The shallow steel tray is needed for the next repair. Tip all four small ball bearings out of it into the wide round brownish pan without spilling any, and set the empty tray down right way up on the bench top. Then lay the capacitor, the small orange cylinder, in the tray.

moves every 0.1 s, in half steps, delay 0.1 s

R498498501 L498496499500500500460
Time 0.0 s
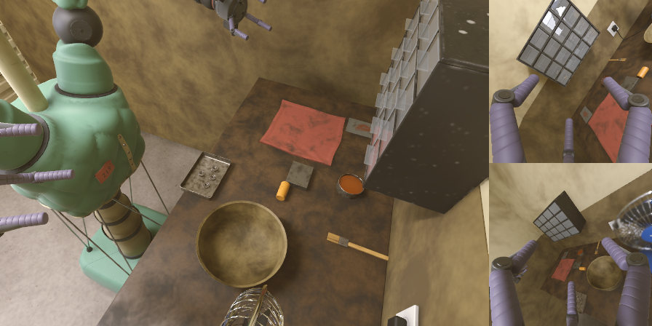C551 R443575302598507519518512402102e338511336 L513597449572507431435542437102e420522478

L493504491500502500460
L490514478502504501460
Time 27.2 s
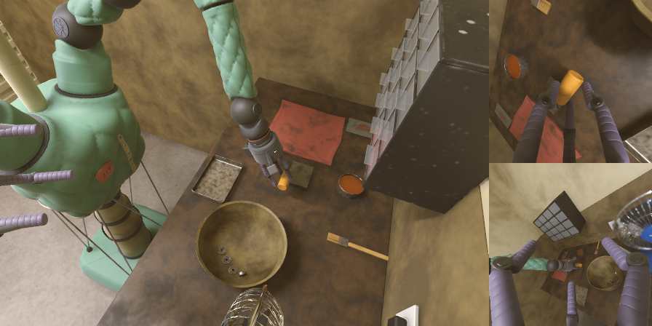C551 R443575301598507519518512402102e338511336 L530674374545587481427524437040e469550426

L483492505
L463488510
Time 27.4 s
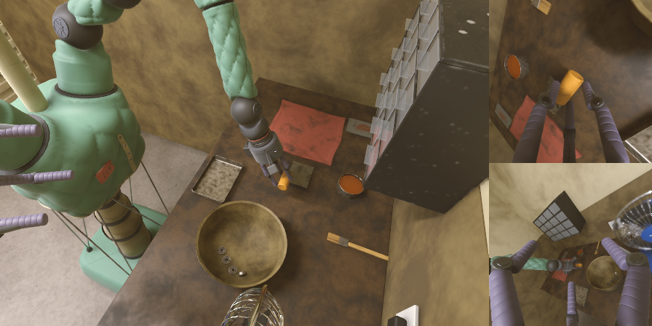C551 R443575301598507519518512402102e338511336 L530674374545587481427524436040e469550427

L434484516
L410482521
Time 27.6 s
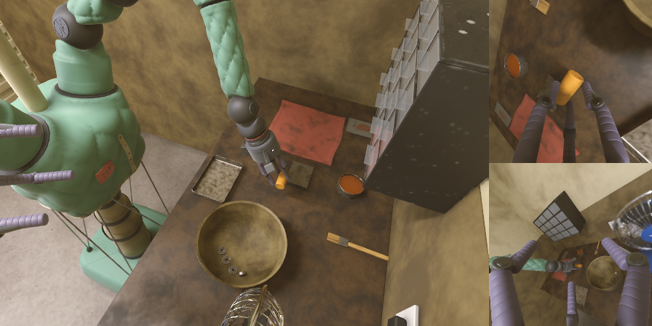C551 R443575301598507519518512402102e338511336 L526673375545587481427524436040e468548427

L389484527e474458511
L373488529
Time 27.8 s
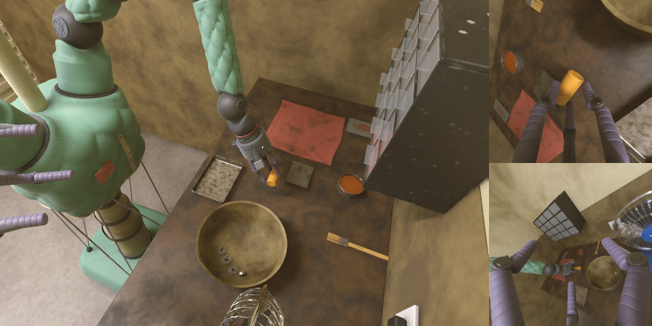C551 R443575301598507519518512402102e338511336 L517671377545587481427524436040e465544429

L365496531
L363502530
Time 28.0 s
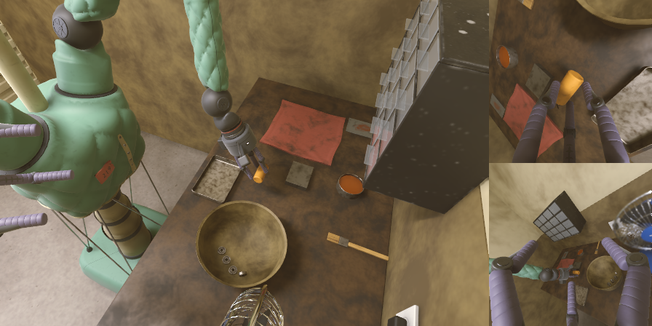C551 R443575301598507519518512402102e338511336 L507671379545587481427524437040e463541429

L365516531
L371530529
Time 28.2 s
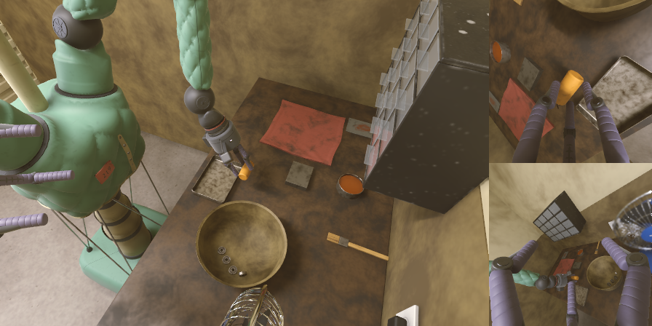C551 R443575301598507519518512402102e338511336 L496672382545587481427524436040e461539429

L396548523
L424562517
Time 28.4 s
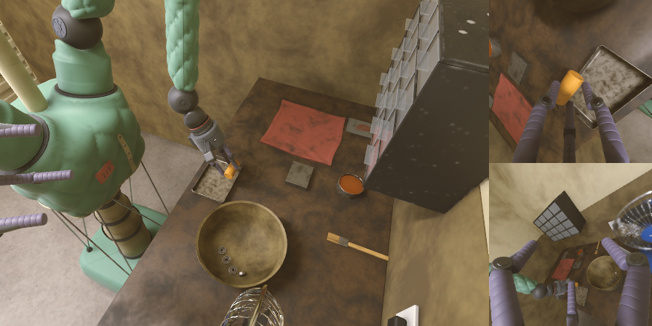C551 R443575301598507519518512402102e338511336 L486675384545587481427524436040e461541427

L455562510
L477556506
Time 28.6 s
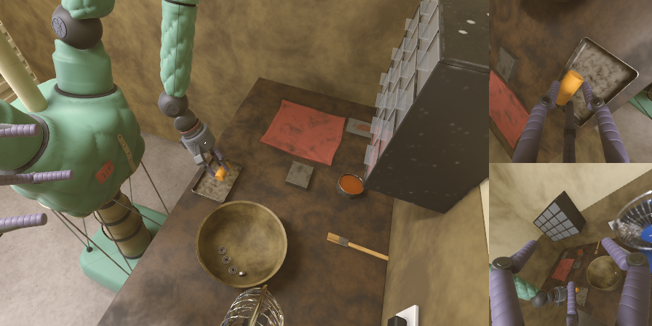C551 R443575301598507519518512402102e338511336 L482681385545587481427524436040e463546425

L491542505
L495530504
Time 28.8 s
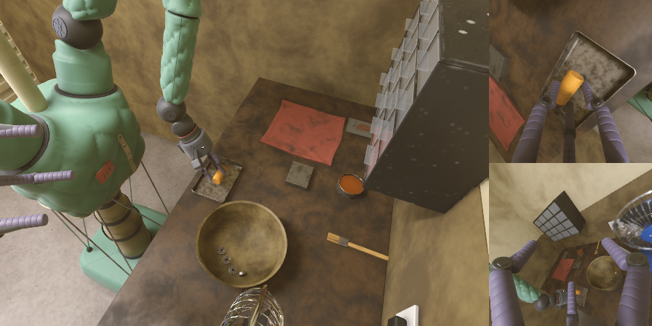C551 R443575301598507519518512402102e338511336 L481685385545587481427524436040e465550424

L497516503
hold
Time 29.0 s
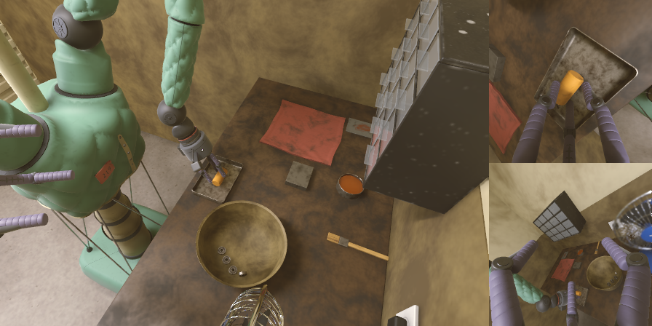C551 R443575301598507519518512402102e338511336 L481687385545587481427524436040e466552423

hold
L498498501
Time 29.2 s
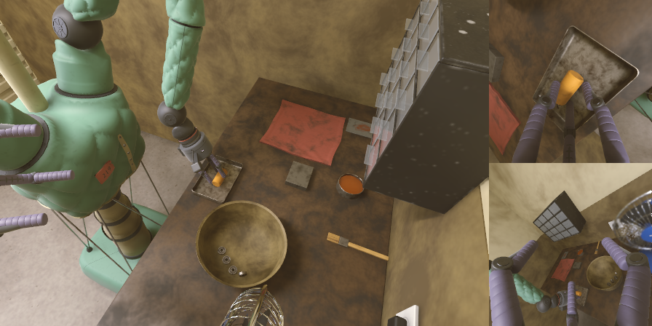C551 R443575301598507519518512402102e338511336 L480687385545587481427524436040e466552423

hold
hold
L499498502500500500516
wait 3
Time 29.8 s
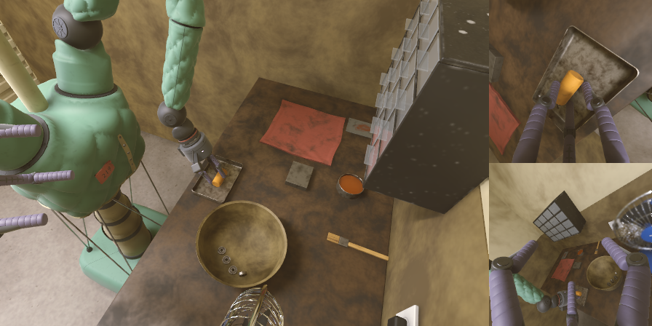C551 R443575301598507519518512402102e338511336 L480687385545587481427524436040e466552423

hold
L498496501
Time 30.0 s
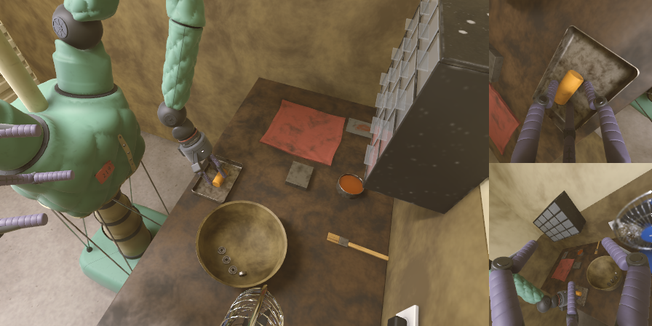C551 R443575301598507519518512402102e338511336 L481687385545587481427524436056e466552423

hold
hold
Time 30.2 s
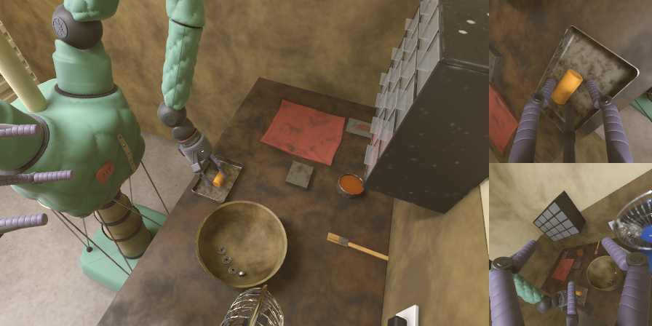C551 R443575301598507519518512402102e338511336 L480687385545587481427524436056e466552423

L495488504
L489472505
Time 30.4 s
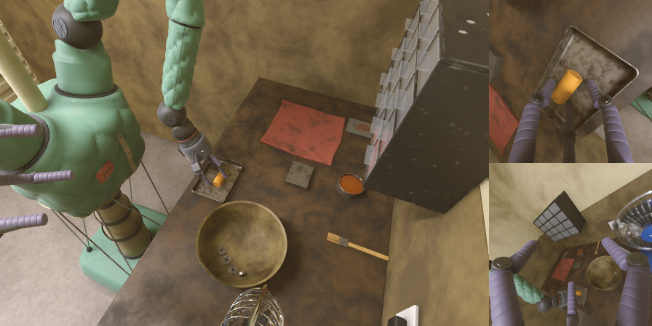C551 R443575301598507519518512402102e338511336 L480687385545587481427524436056e466552423

L482448509
L476420511
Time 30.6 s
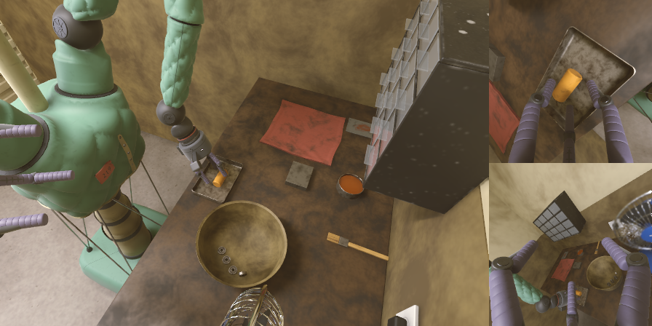C551 R443575301598507519518512402102e338511336 L479684385545587481427524436056e464549424

L474394511
L478374510
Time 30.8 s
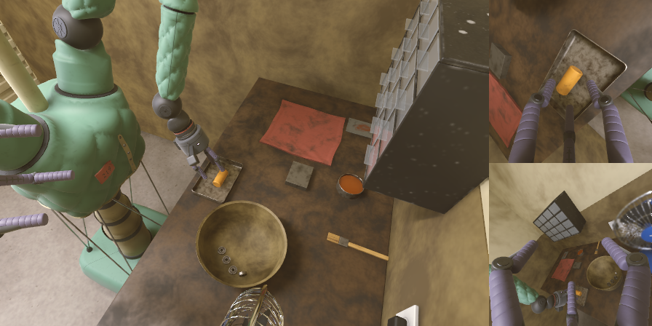C551 R443575301598507519518512402102e338511336 L477676386545587481427524436056e460541426

L484368509
L488374508e393398565
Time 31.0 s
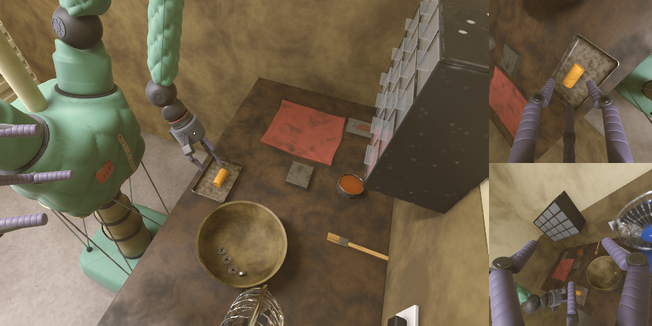C551 R443575301598507519518512402102e338511336 L476666387545587481427524437056e452531430

L491390505e403422560
L494412502e420446549
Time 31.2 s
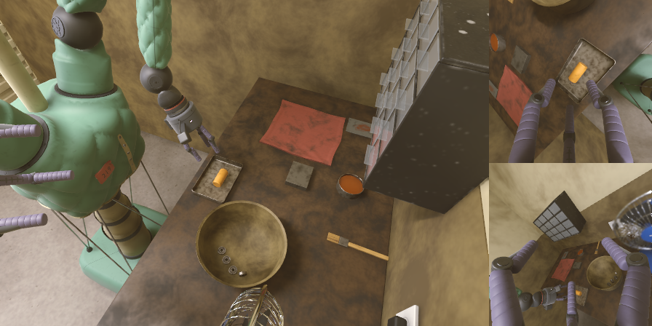C551 R443575301598507519518512402102e338511336 L475656387545587481427525436056e443524436

L498440501
L500466500
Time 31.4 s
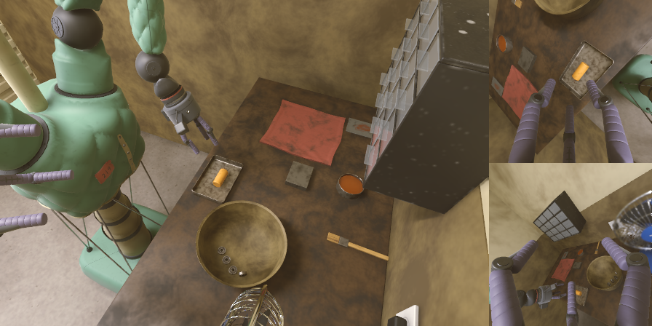C551 R443575301598507519518512402102e338511336 L475651387545587481427524436056e438520439

hold
hold
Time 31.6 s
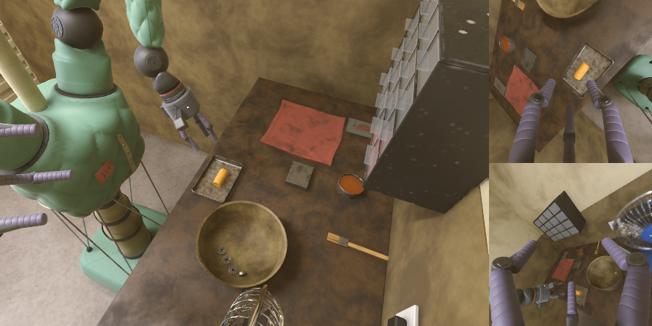C551 R443575301598507519518512402102e338511336 L475649387545587481427524437056e437519440

hold
hold
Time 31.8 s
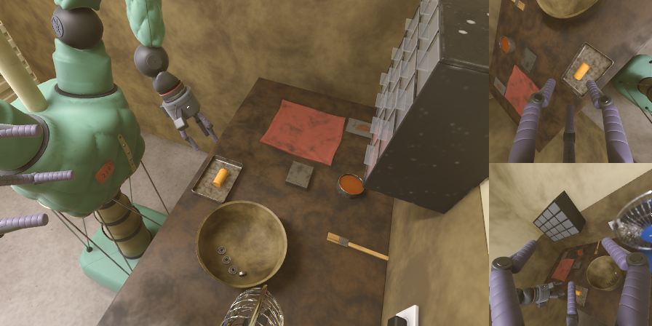C551 R443575301598507519518512402102e338511336 L475649387545587481427524437056e437519440

L499496502
hold
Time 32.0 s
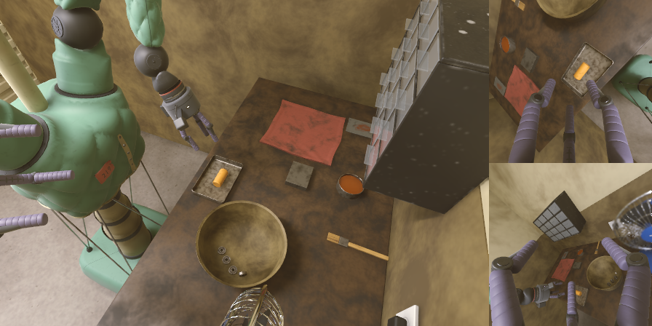C551 R443575301598507519518512402102e338511336 L475649387545587481427524437056e437519440

hold
hold
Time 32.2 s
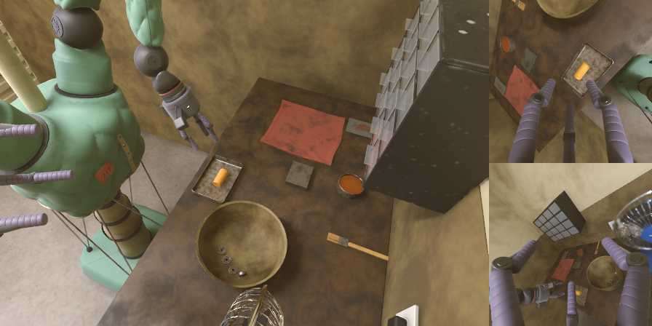C551 R443575301598507519518512402102e338511336 L475649387545587481427524436056e437519440

hold
hold
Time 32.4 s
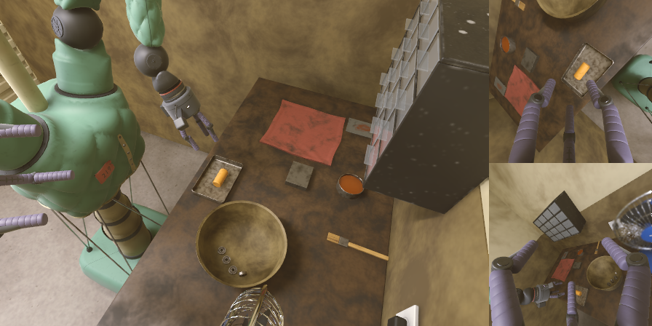C551 R443575301598507519518512402102e338511336 L475649387545587481427524436056e437519440

done
